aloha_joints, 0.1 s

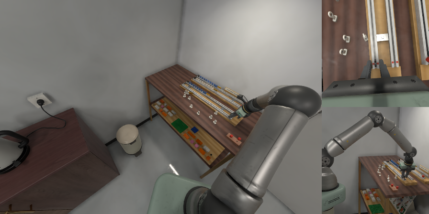R joints 25 49 -1 85 30 46 80, 629 -191 872, 21 29 -93, 80 -59 0, 22. Torso joints 536. Base. Camera 8 171 1544, 63 18 -75, 27 -96 0
[0.428, 0.864, -0.019, 1.476, 0.531, 0.800, 1.394, 0.20, 0.536, 0.000, 0.000, 0.000]

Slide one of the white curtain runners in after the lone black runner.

[0.422, 0.855, -0.026, 1.473, 0.524, 0.811, 1.400, 0.20, 0.536, 0.000, 0.000, 0.000]
